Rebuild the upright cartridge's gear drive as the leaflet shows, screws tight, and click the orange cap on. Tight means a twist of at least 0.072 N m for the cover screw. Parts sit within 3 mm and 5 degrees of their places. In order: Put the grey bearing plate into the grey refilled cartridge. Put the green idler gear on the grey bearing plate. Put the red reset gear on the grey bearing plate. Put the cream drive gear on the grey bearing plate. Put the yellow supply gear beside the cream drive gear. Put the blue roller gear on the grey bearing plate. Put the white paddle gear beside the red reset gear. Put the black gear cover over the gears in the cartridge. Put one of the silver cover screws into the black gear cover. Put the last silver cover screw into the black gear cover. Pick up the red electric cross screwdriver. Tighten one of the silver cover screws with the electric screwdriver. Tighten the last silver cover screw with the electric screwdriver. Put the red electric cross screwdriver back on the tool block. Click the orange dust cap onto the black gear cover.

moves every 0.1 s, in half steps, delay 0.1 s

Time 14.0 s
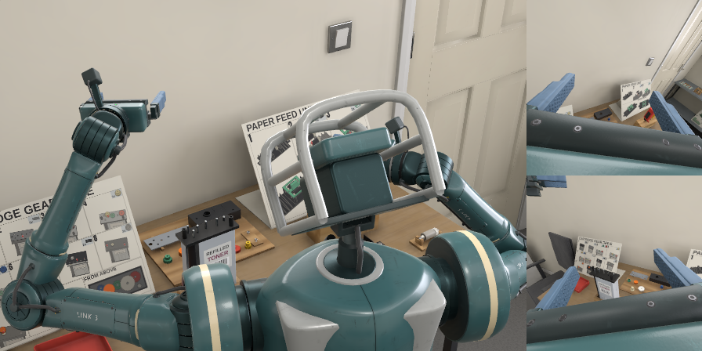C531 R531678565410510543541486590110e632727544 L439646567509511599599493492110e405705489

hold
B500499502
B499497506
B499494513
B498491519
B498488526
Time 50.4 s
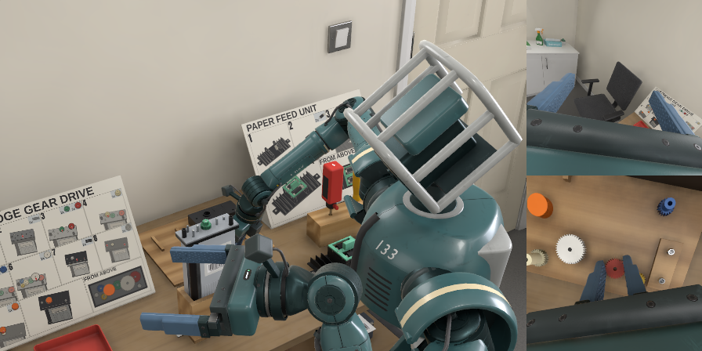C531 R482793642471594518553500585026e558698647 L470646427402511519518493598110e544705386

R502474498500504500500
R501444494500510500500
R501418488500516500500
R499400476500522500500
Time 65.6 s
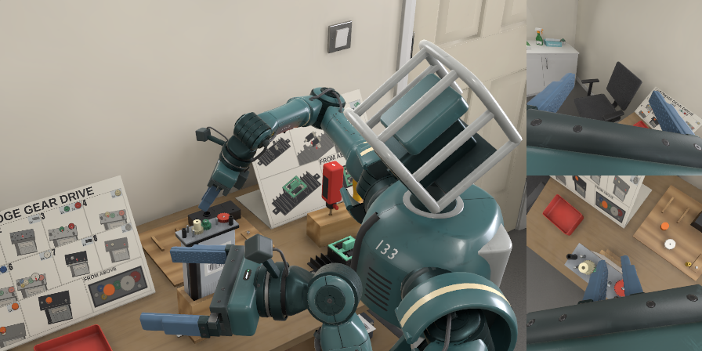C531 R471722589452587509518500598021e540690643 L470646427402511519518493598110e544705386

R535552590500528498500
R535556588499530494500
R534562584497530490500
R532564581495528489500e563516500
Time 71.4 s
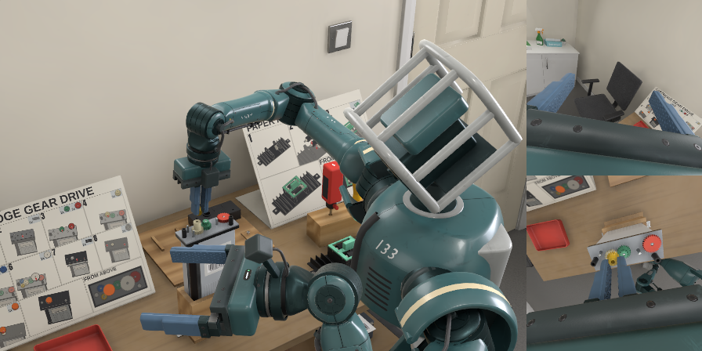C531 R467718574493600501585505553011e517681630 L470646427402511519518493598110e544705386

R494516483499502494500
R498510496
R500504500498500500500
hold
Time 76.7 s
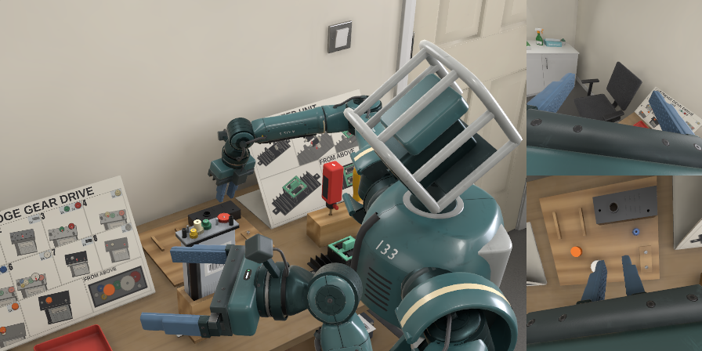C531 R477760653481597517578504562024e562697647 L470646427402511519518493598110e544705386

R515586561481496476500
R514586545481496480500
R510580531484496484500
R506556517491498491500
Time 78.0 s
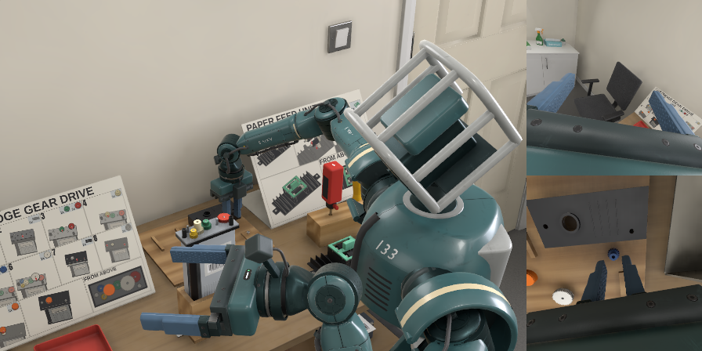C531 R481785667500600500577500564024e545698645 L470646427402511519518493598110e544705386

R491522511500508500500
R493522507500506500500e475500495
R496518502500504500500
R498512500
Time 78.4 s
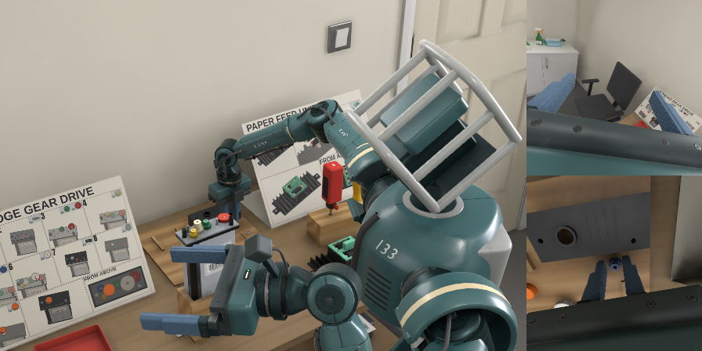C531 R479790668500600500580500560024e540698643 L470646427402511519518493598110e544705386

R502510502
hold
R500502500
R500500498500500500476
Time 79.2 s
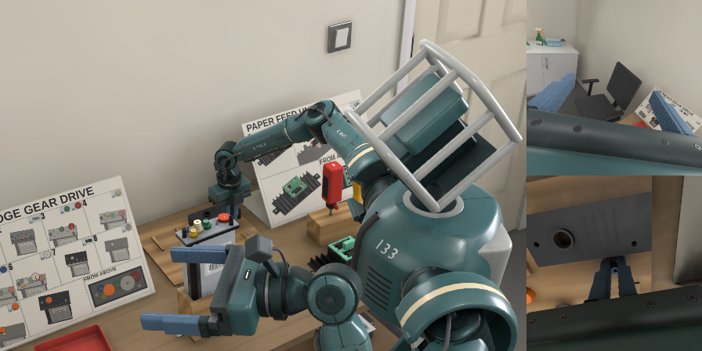C531 R479791668500600500580500559011e539699643 L470646427402511519518493598110e544705386

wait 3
R500490498
R497478494502500502500
R494454483507500507500
R490434469514498512500
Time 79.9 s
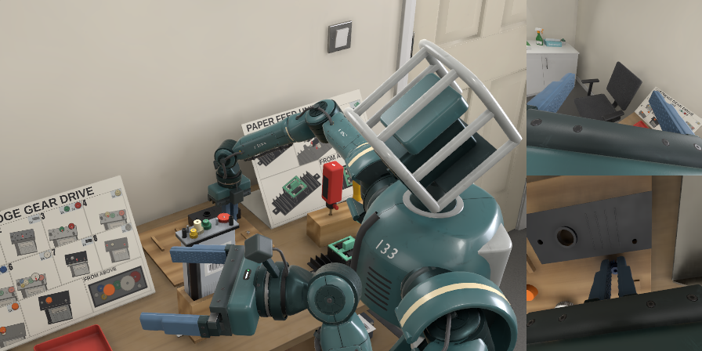C531 R479789668500600501580500559011e541698644 L470646427402511519518493598110e544705386

R486420451518498518500
R480418438521498522500
R477422430519498524500
R477424426517498524500
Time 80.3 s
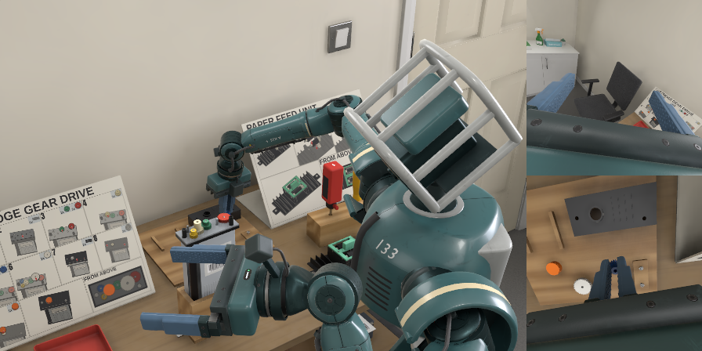C531 R476774658487598513579502561011e554696646 L470646427402511519518493598110e544705386

R479426424515498522500
R478428420511496521500
R480432418506496517500
R480432416502496514500
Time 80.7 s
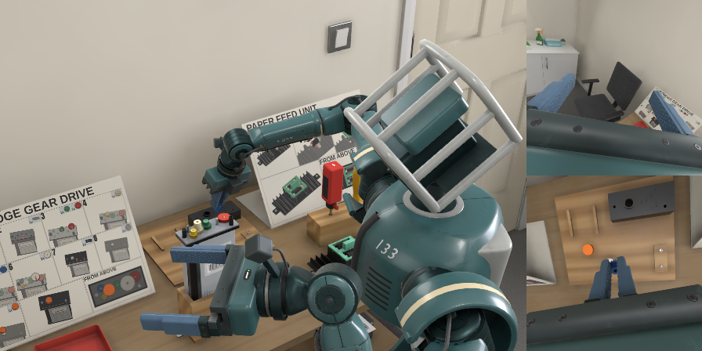C531 R471758642471593523577509563011e560696647 L470646427402511519518493598110e544705386

R479434414497496510500
R481436412493496505500
R483438411490496499500
R483438409487496494500
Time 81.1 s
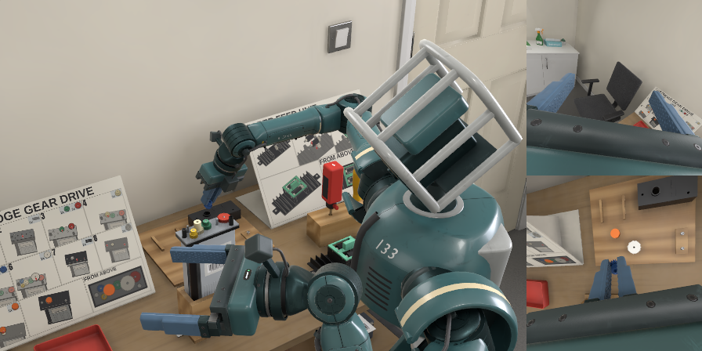C531 R467744625463590521575515565011e555695647 L470646427402511519518493598110e544705386

R485440409486496488500
R487442407486496482500e421468477
R487446407485498478500e416460470
R488446405485498474500e413456460
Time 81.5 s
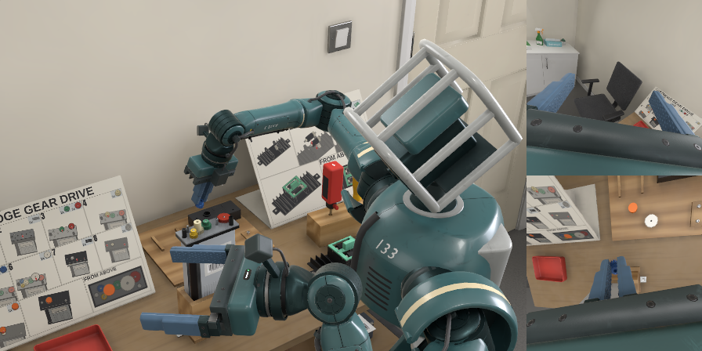C531 R464729603472595510574515565011e535688642 L470646427402511519518493598110e544705386

R488452403486498471500e409460451
R488456403490496471500e412456442
R489476413493498475500e425468445
R492494431495498478500
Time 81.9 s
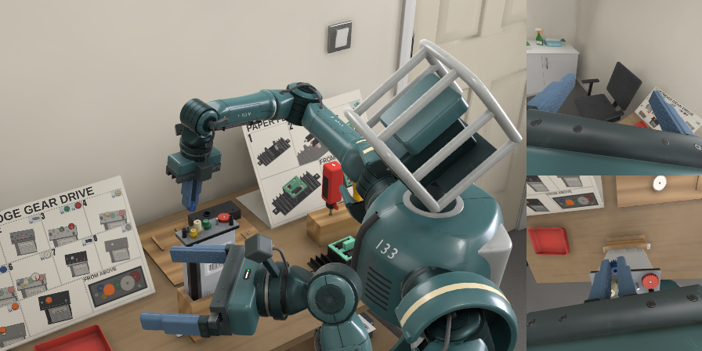C531 R461720583492600502575505566011e517680630 L470646427402511519518493598110e544705386

R495510458496498486500
R498514482
R500510496
hold
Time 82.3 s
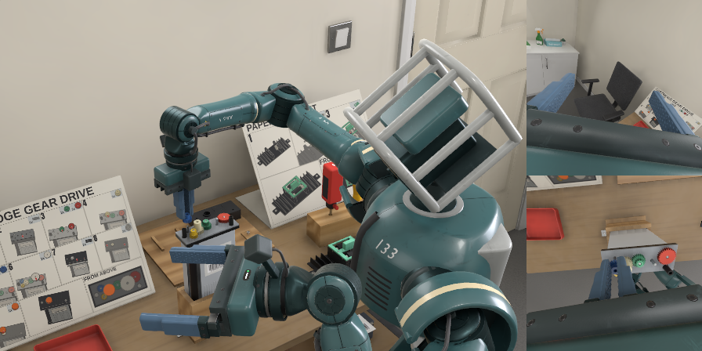C531 R460721575500600500575500566011e513680627 L470646427402511519518493598110e544705386

hold
R500500500
hold
R500502500
R500504500
R500508500
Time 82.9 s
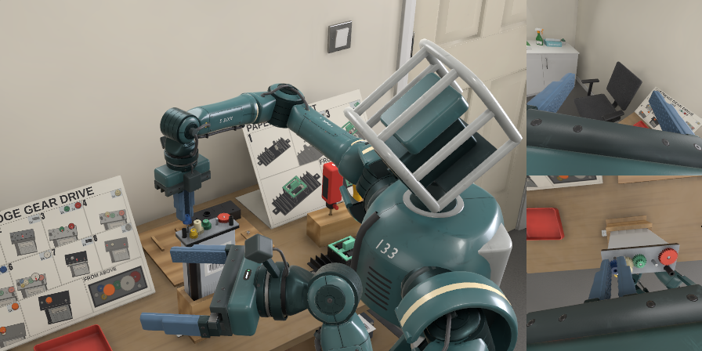C531 R460721575500600500575500566011e513680627 L470646427402511519518493598110e544705386

R500510500
R500510500
R500510500
hold
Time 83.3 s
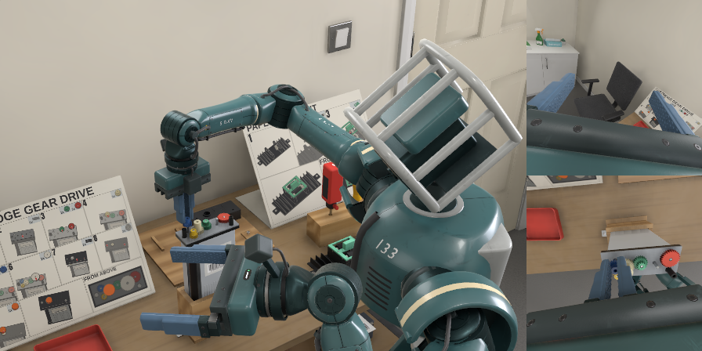C531 R460723575500600500575500566011e513681627 L470646427402511519518493598110e544705386

R500504500
R500502500
hold
hold
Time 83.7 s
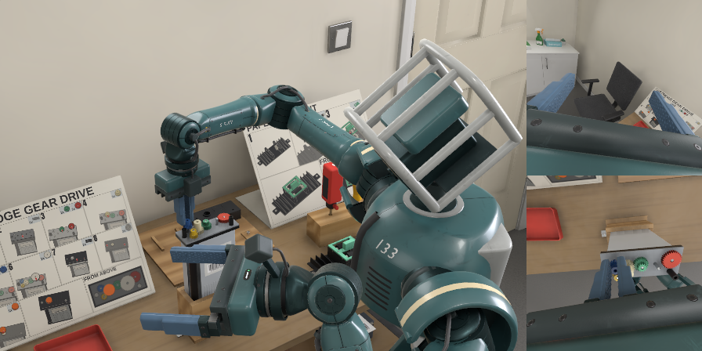C531 R460724575500600500575500566011e513681627 L470646427402511519518493598110e544705386

hold
R500504500
R500508500
R500512500
R500514500
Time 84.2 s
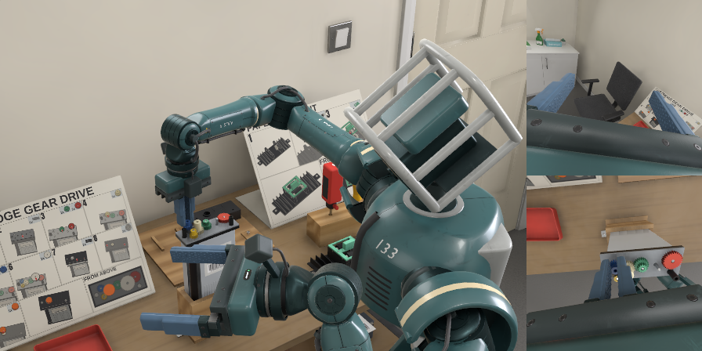C531 R460726575500600500575500566011e513682627 L470646427402511519518493598110e544705386

R500512500
R500508500
hold
hold
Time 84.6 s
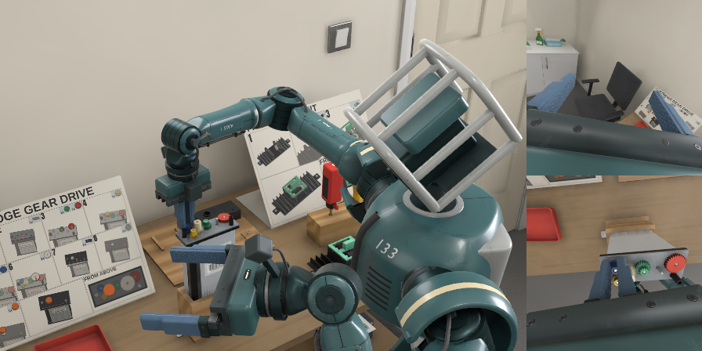C531 R460728575500600500575500566011e513682627 L470646427402511519518493598110e544705386

hold
R500500500500500500510
R500500500500500500507
hold
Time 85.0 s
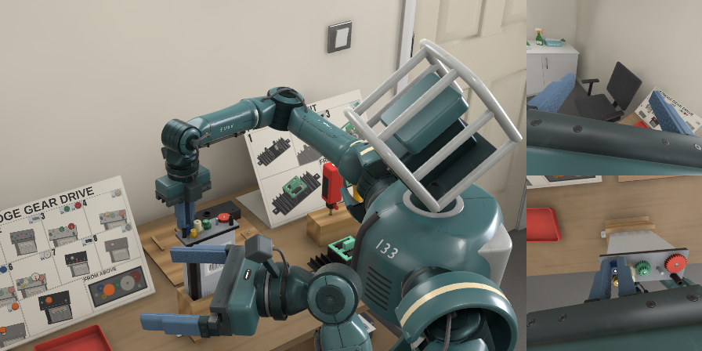C531 R460728575500600500575500566012e513682627 L470646427402511519518493598110e544705386

hold
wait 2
R500488502
R501478506502500502500
R503474528505498507500
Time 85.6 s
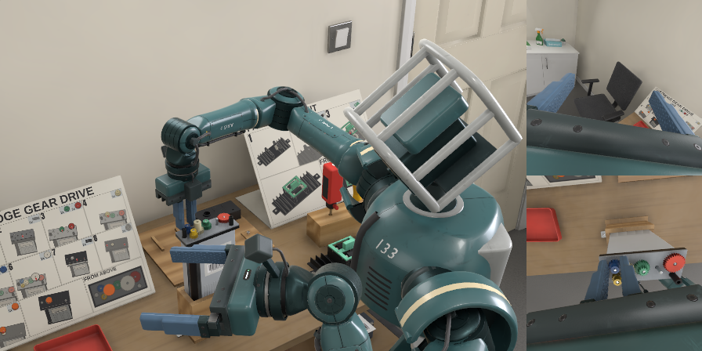C531 R460725575499600501575500566018e513682627 L470646427402511519518493598110e544705386

R507482554508496515505
R510506581513494523500
R512534597518492528506
R512554601522492528500
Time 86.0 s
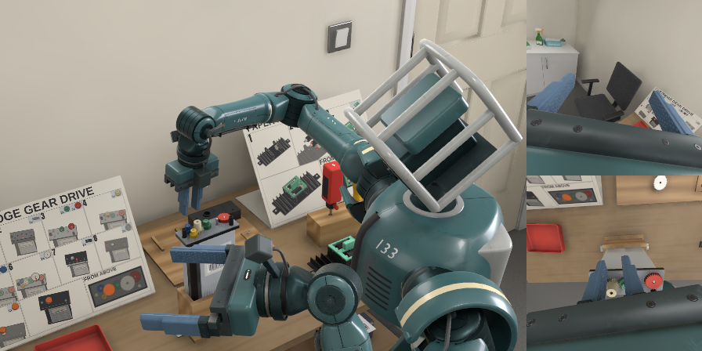C531 R462725588487599507572505569027e520683633 L470646427402511519518493598110e544705386

R514562597521492526505
R513566593521492522500
R513572589520494518505
R512576585518494514500
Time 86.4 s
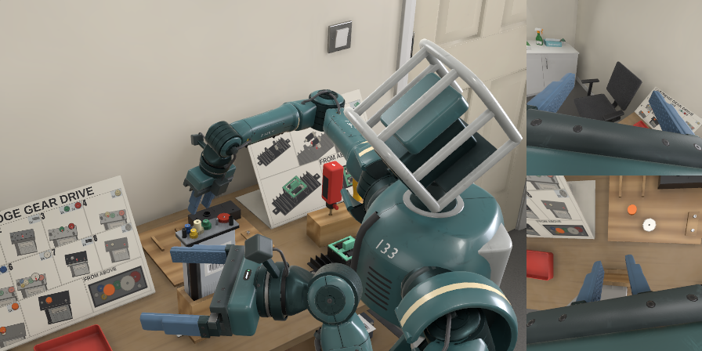C531 R465738608469593520567506574037e538691643 L470646427402511519518493598110e544705386

R514582579515492510506
R513586573513492506500
R512590567510492503504
R511596557506492501500
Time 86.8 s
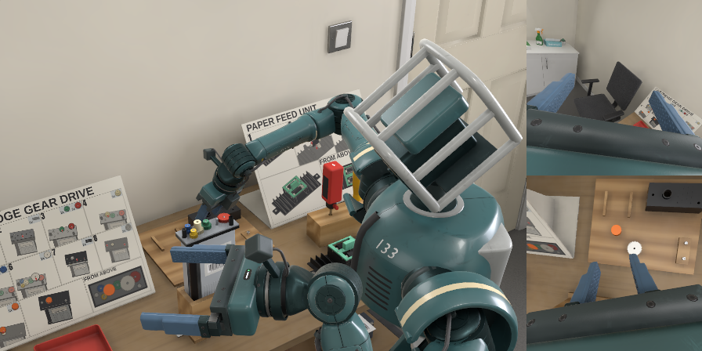C531 R468758626462588529562502578048e553696646 L470646427402511519518493598110e544705386

R510600547504492500500
R506596534502492500500
R504586520502494500500
R503562510500496500500
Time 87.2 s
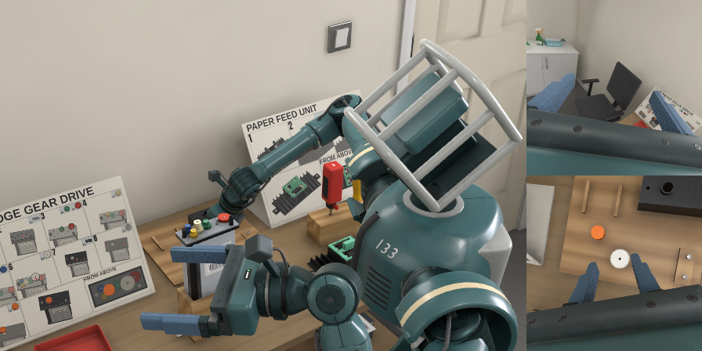C531 R469778634460587528558500581048e552697646 L470646427402511519518493598110e544705386

R500536504500498500500
R500514502
hold
R500500498
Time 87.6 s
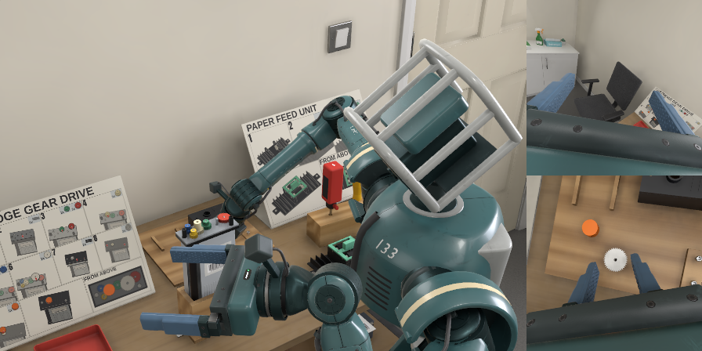C531 R470783634460587528557500582048e550697646 L470646427402511519518493598110e544705386

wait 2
R496504502
R493510507
R489518509
R487524510
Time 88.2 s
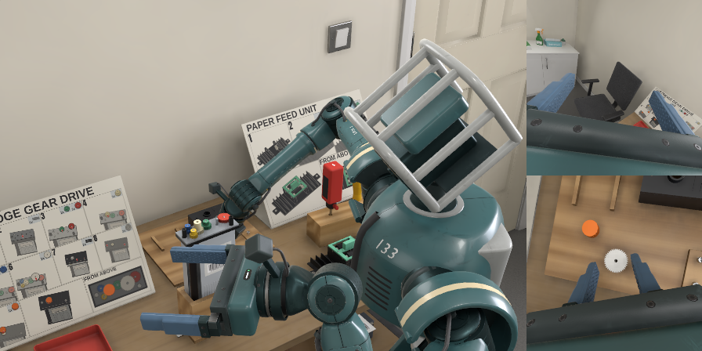C531 R468785635460587528557500582048e548697646 L470646427402511519518493598110e544705386

R491524507
R496520502
R498514502
R500510500
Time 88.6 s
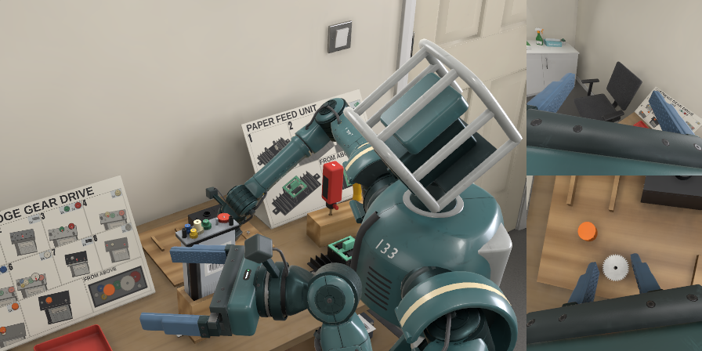C531 R467789636460587528557500582048e546698645 L470646427402511519518493598110e544705386

hold
hold
hold
R500500500500500500475
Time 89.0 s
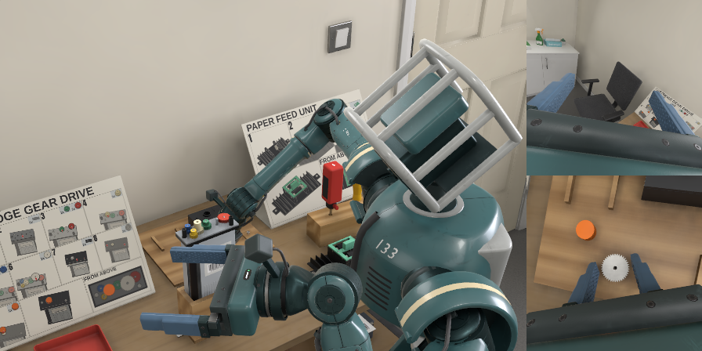C531 R467790636460587528557500582048e545699645 L470646427402511519518493598110e544705386

hold
hold
hold
hold
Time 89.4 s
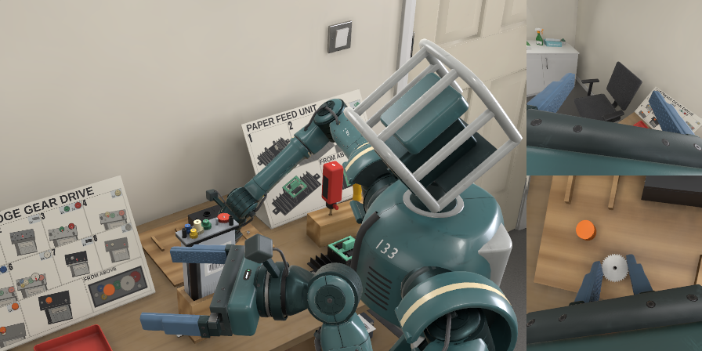C531 R467790636460587528557500582036e545699645 L470646427402511519518493598110e544705386

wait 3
R500490500500498500500
R500476498500494500500
R501448490500486500500
R502424480500476500500
R502408469500468500500
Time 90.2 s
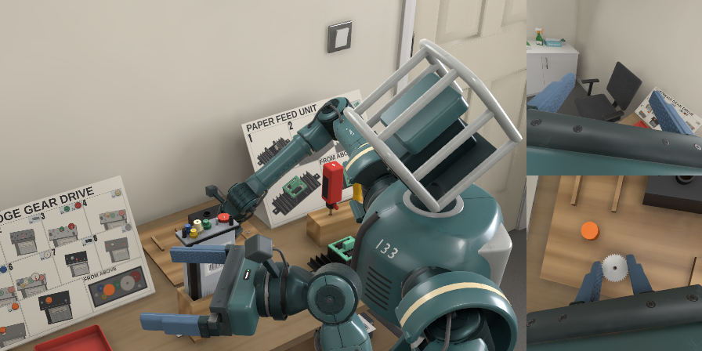C531 R467783635458587525551500586036e552697646 L470646427402511519518493598110e544705386

R503404459500464500500
R506406451500462500500
R508408447500462500500
R507408443500462500500
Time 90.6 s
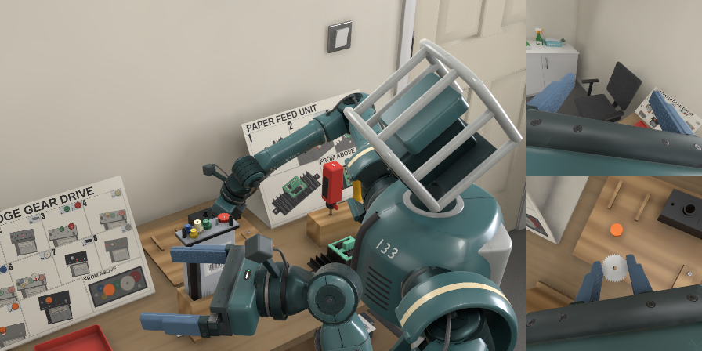C531 R468763626453587513527500596036e561695647 L470646427402511519518493598110e544705386

R509410440500462500500e518504498
R508412437500462500500e508506497
R510414434500460500500e498506500
R510416432500460500500
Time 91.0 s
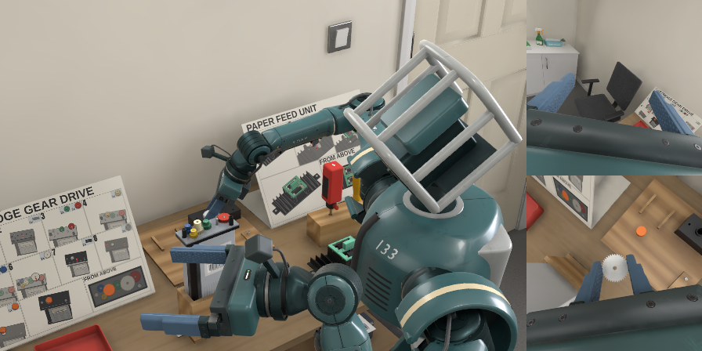C531 R469746615451587501503500600036e564695647 L470646427402511519518493598110e544705386

R510418430500462500500
R511418428500462498500
R513422426500462498500
R514430420500462500500
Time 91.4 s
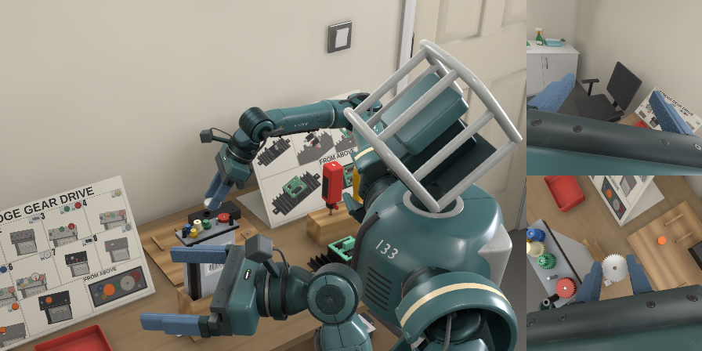C531 R472728600452587488475500597036e560695647 L470646427402511519518493598110e544705386

R514442418500462500500
R513472428500466500500
R509502442500472500500
R506520465500482500500
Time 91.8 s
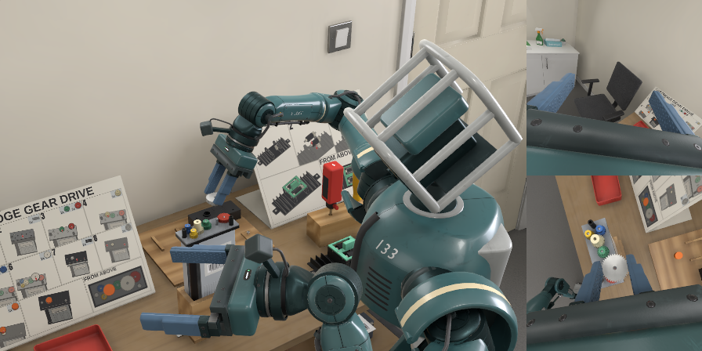C531 R475717584457587476450500587036e550693646 L470646427402511519518493598110e544705386

R502520486500492500500
R500512498
hold
hold
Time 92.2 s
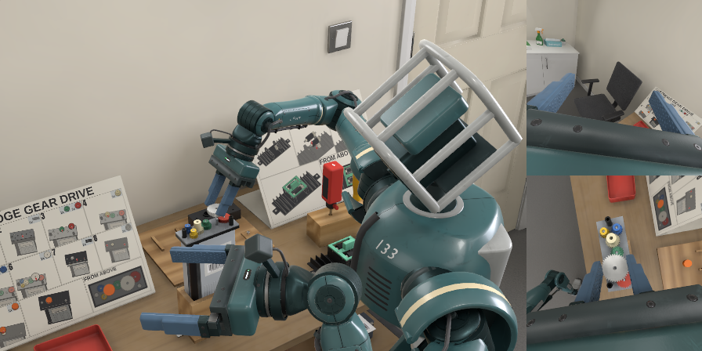C531 R475720579460587472443499582036e549693646 L470646427402511519518493598110e544705386

hold
R500502500
R500504500
R500508500
R500510500
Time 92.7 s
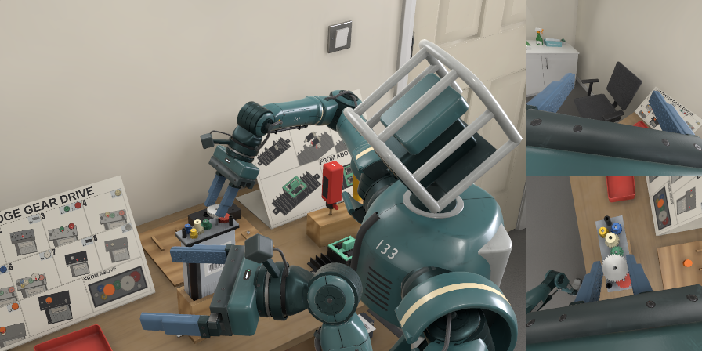C531 R475721579460587472443499582036e549693646 L470646427402511519518493598110e544705386

R500512500
R500510502
R500508502
R500506500
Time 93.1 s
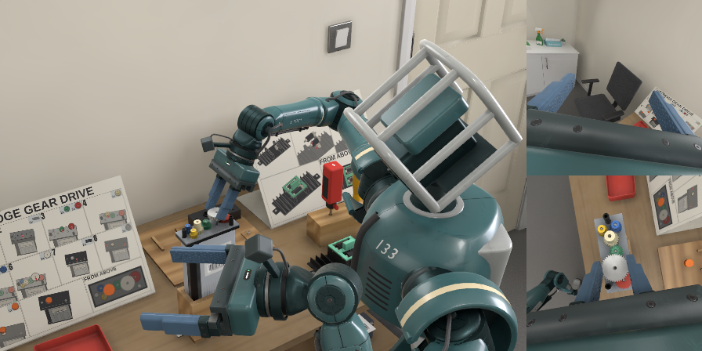C531 R476723579459587472443500582036e550693646 L470646427402511519518493598110e544705386

hold
hold
R500504500
R500508500
R500512500
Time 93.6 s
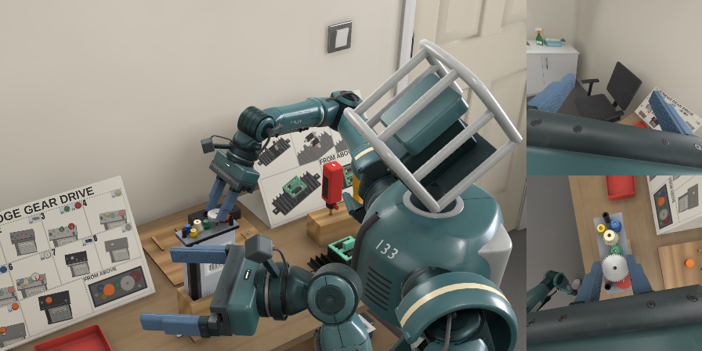C531 R476724579459587472443499582036e550693646 L470646427402511519518493598110e544705386

R500514500
R500512500
R500508500
hold
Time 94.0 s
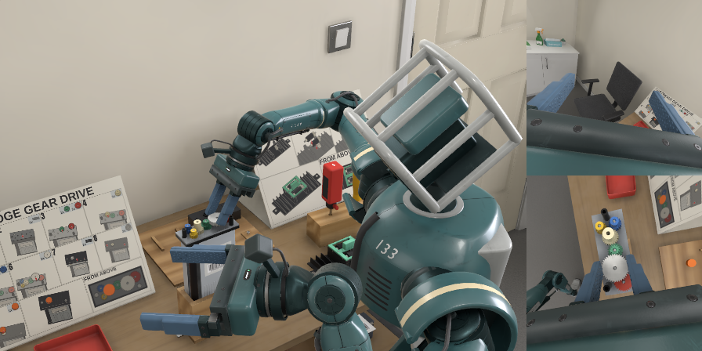C531 R476726579460587472443500582036e550693646 L470646427402511519518493598110e544705386

hold
R500502500500500500510
R500502500500500500507
hold
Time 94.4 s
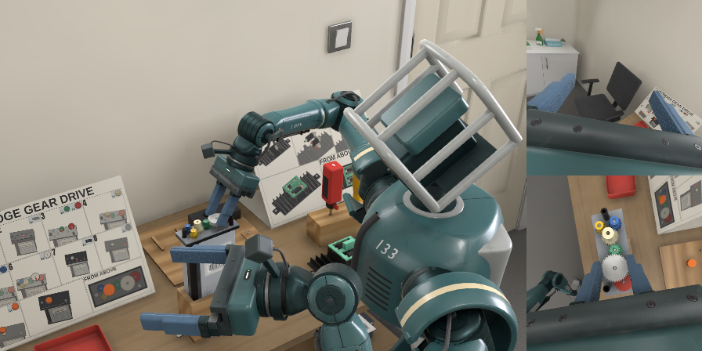C531 R476727579459587472443500582042e551694646 L470646427402511519518493598110e544705386

hold
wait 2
R500488504
R499478512
R495474539504500500500
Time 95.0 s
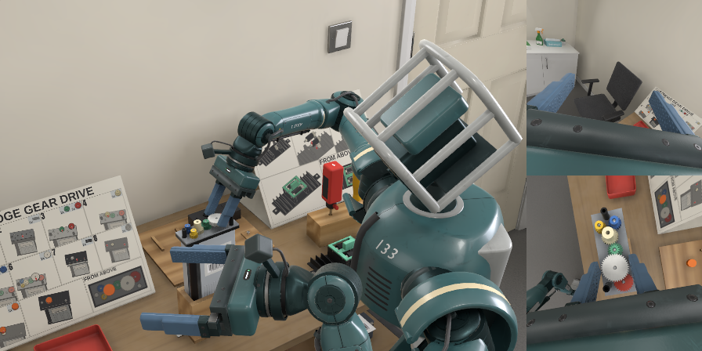C531 R476726580459587472443500582043e551693646 L470646427402511519518493598110e544705386

R490478570508500499504
R487496594512502501500
R489518606514502502506
R488534612516502502500e545512503 Le502500500
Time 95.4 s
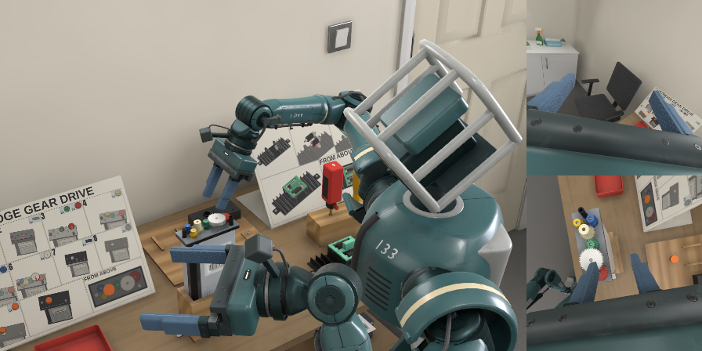C531 R474722592459588477443496582047e556694647 L470646427402511519518493598110e544705386

R488540612516502500504
R487544610516504498500
R489548610517504494504
R489550608515504492500
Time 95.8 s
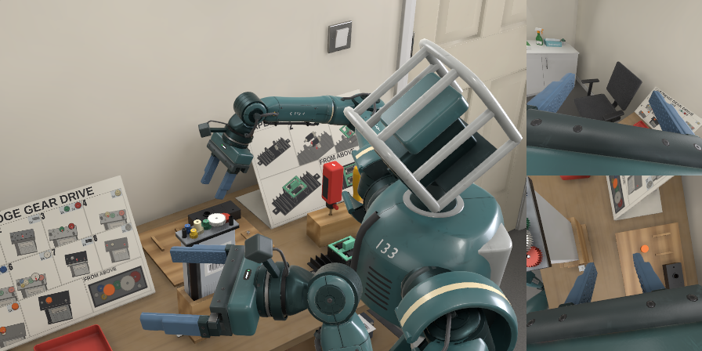C531 R471730616459590487445486582054e563695647 L470646427402511519518493598110e544705386

R491554606513504490504
R493558604512504486500
R492558600510504485504
R492562598508504483500
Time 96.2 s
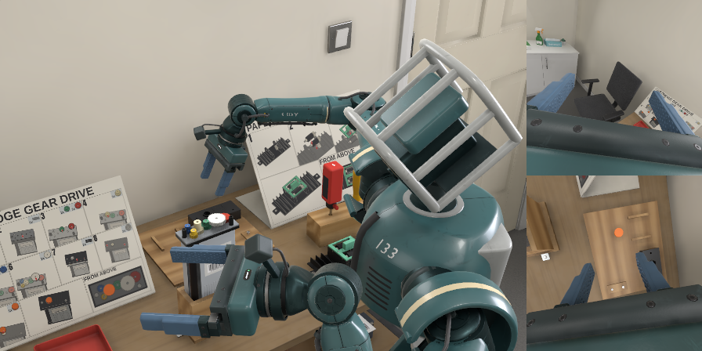C531 R469743641467594498445483582066e561694647 L470646427402511519518493598110e544705386

R494566595506504481504
R493570592504504479500
R494574585501504478503
R496580579499504476500
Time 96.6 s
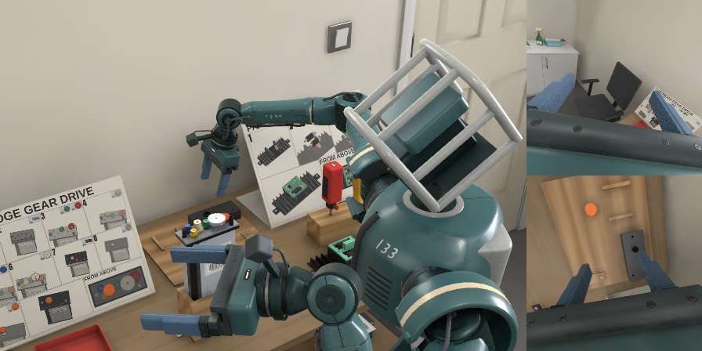C531 R468755659479598501445487583070e554695646 L470646427402511519518493598110e544705386

R497586571497502478500
R496586553498502480500e412520470
R496582537500502484500
R496558519501502490500
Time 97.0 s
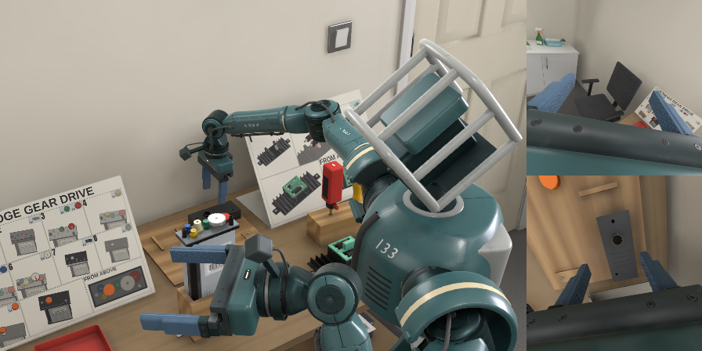C531 R468775675497600500446498584073e532700640 L470646427402511519518493598110e544705386

R499538508
R498516502
hold
hold
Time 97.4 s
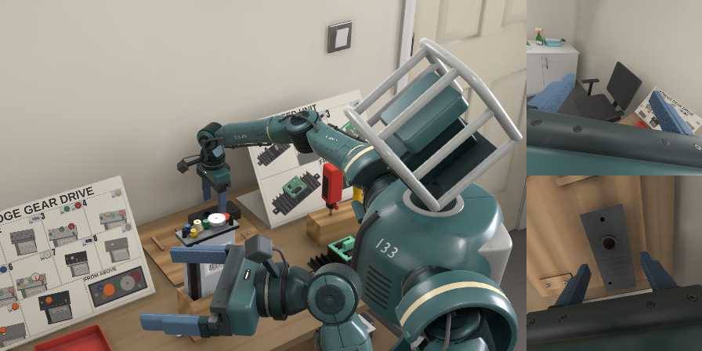C531 R468782676500600500446500584073e528703638 L470646427402511519518493598110e544705386

hold
R500506498
R500514498
R500522496
